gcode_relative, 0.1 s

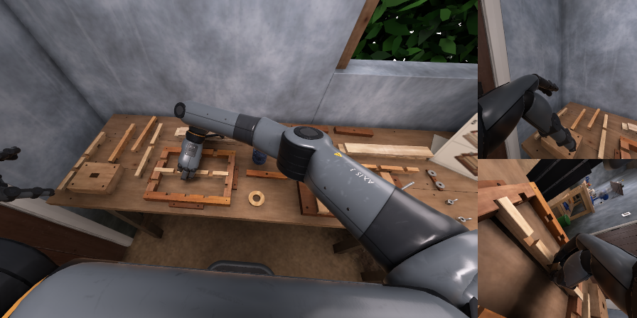R 452 217 26, -1 38 -92, -100 3 2, 11, tips 16 33 123, 25 60 125, 6 60 124, -14 42 56. L 291 490 250, 74 -15 -66, -53 -73 -42, 96, tips 17 13 122, 29 -106 123, 6 -107 125, -13 -40 67. Base. Head 4 54. Camera 123 6 582, 59 4 -81, 7 -100 0

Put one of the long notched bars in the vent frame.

T1 G91 G1 X0.5 Y-0.8 Z-1.0 A0.0 B0.0 C0.0 S0.0
